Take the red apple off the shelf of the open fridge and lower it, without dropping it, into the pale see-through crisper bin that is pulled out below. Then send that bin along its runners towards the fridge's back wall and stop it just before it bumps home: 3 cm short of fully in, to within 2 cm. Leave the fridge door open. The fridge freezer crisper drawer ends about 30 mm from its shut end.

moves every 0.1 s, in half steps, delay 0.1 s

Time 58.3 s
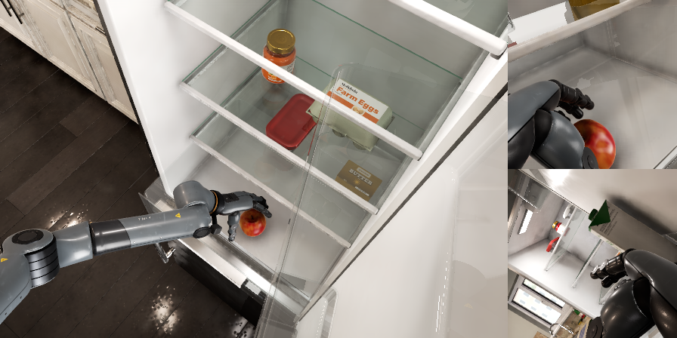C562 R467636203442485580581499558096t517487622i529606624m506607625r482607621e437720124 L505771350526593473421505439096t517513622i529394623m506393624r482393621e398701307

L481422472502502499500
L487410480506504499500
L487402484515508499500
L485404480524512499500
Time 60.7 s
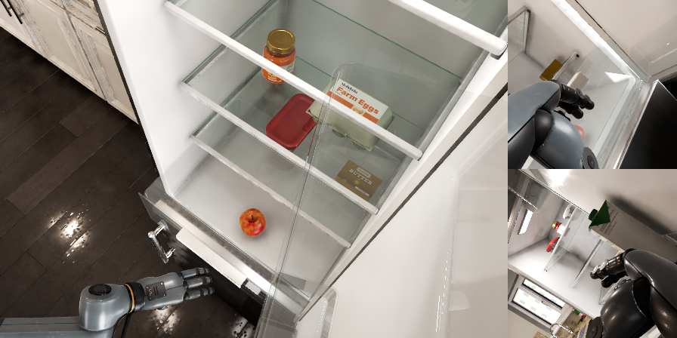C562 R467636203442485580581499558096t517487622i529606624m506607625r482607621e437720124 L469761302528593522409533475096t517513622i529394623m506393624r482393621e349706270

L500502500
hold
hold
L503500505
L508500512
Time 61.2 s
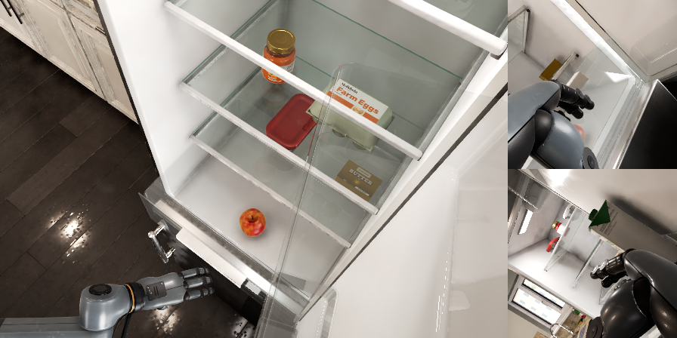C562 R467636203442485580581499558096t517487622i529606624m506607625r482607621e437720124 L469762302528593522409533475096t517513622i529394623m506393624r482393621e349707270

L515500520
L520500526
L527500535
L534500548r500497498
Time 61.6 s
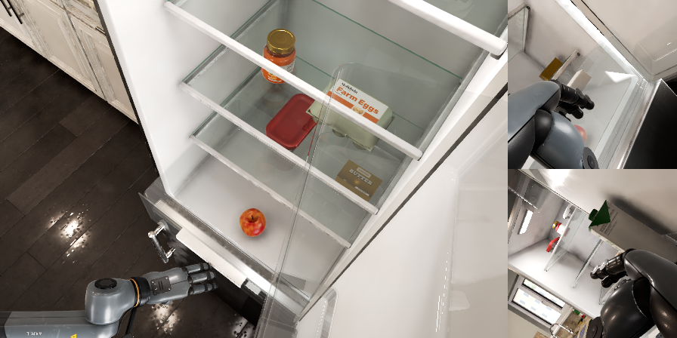C562 R467636202442485580581499558096t517487622i529606624m506607625r482607621e437720124 L473762307528593522409533475096t517513622i529394623m506393624r482396623e353707275

L542500559502500499500r500496498
L546500564r499494498
L547500566501498497500r499493498
L547498566r499493498
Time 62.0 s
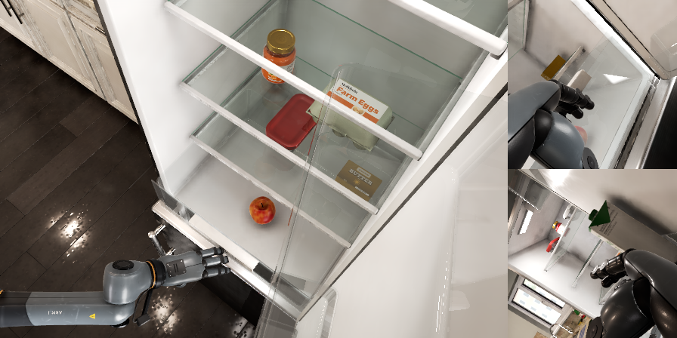C562 R467636203442485580581499558096t517487622i529606624m506607625r482607621e437720124 L481762318528593523409534476096t517513622i529394623m506393624r482397622e362708285

L547498566r499493498
L547498566503500496500
L545498562r499492497
L540498556
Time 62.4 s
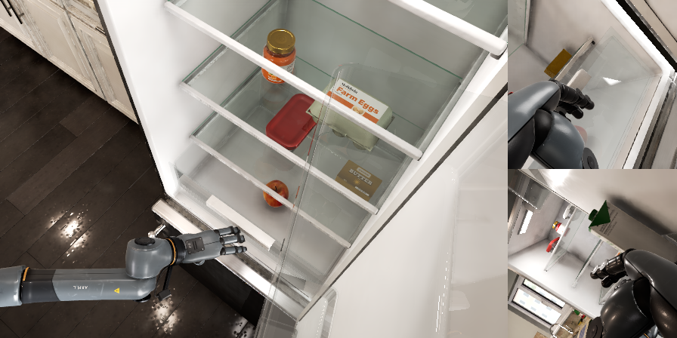C562 R467636203442485580581499558096t517487622i529606624m506607625r482607621e437720124 L491763332530593523409535476096t517513622i529394623m506393624r482395622e372708294

L533496546
L527496535504498498500
L520496526r499493498
L513496516
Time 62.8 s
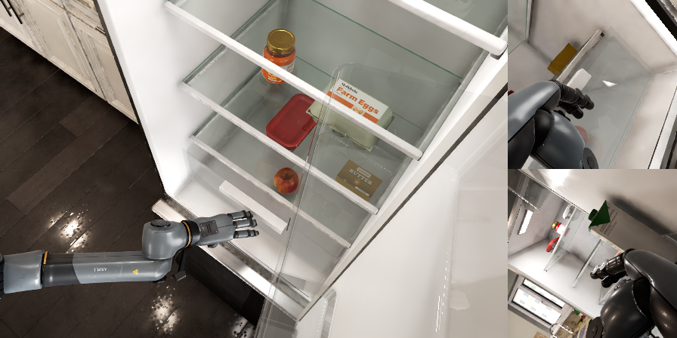C562 R467636203442485580581499558096t517487622i529606624m506607625r482607621e437720124 L497763341530592525410536476096t517513622i529394623m506393624r482394621e379707298

L505496511
hold
hold
hold
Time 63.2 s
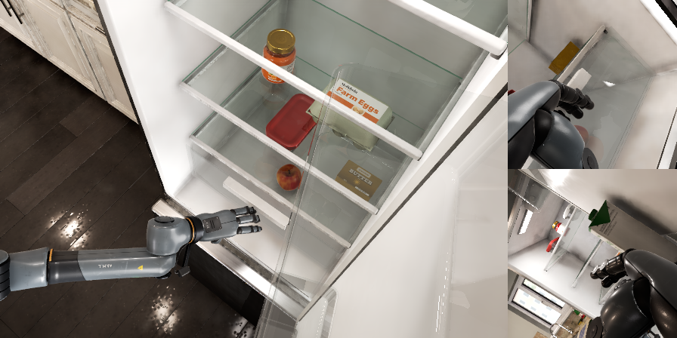C562 R467636203442485580581499558096t517487622i529606624m506607625r482607621e437720124 L498763342530592525410536476096t517513622i529394623m506393624r482392621e380707299

L495494491499500498500
L485490480r499495498
L472484463
L457480443498500501500r500503501
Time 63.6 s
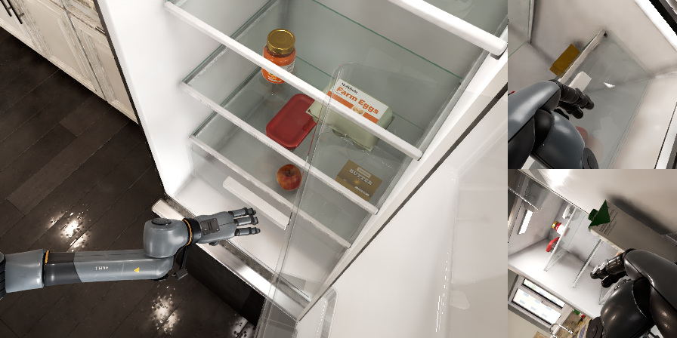C562 R468636203442485580581499558096t517487622i529606624m506607625r482607621e437720124 L495761338531592524410536476096t517513622i529394623m506393624r481387619e375707297

L450470433499500503500r501505502
L446464429499500503500e434484477
L446462431r500503501
L451462435497500504500
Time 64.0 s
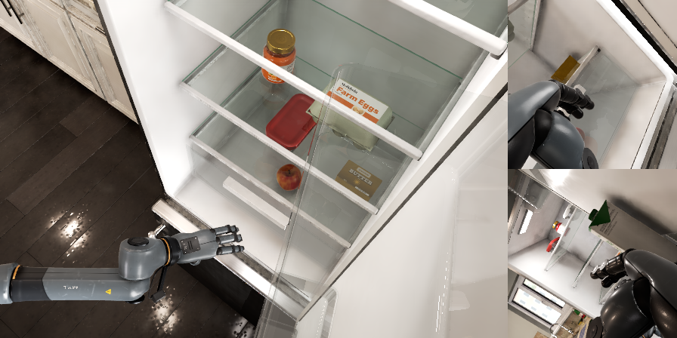C562 R467636203442485580581499558096t517487622i529606624m506607625r482607621e437720124 L484754323530593524410535476096t517513622i529394623m506393624r482392621e361704291

L465470453
L478482471
L490494485
hold
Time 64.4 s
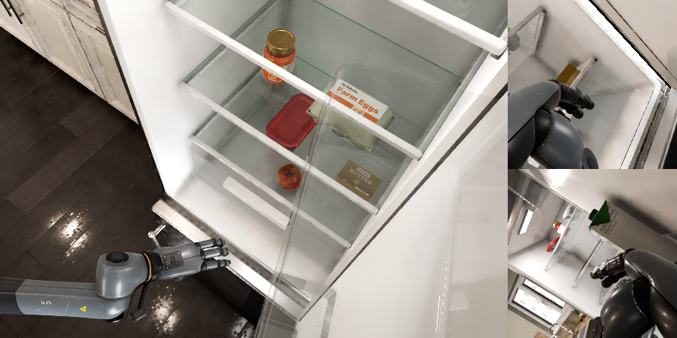C562 R467636203442485580581499558096t517487622i529606624m506607625r482607621e437720124 L479749315528593523409534475096t517513622i529394623m506393624r482393621e355702288

hold
hold
hold
hold
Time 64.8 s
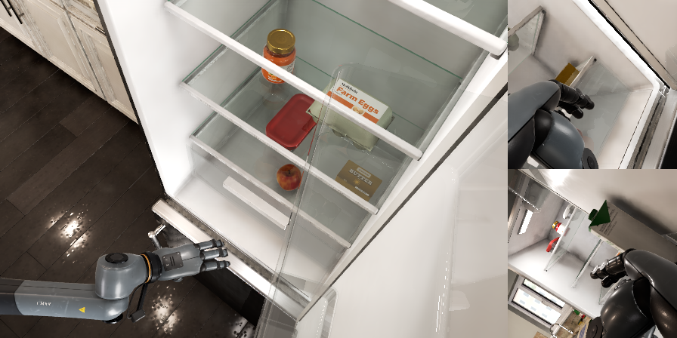C562 R467636203442485580581499558096t517487622i529606624m506607625r482607621e437720124 L479749315528593523409533476096t517513622i529394623m506393624r482393621e355702288

hold
hold
hold
hold
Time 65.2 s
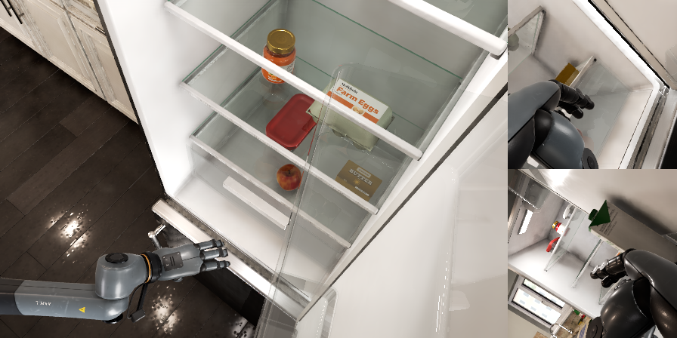C562 R467636203442485580581499558096t517487622i529606624m506607625r482607621e437720124 L479749315528593523409533476096t517513622i529394623m506393624r482393621e355702288

hold
hold
hold
hold
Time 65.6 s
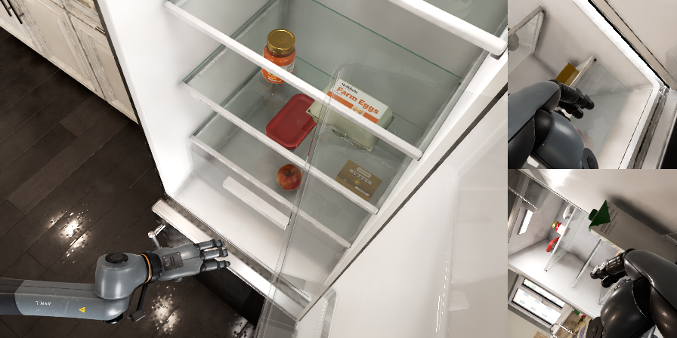C562 R467636203442485580581499558096t517487622i529606624m506607625r482607621e437720124 L479749315528593523409533476096t517513622i529394623m506393624r482393621e355702288

done
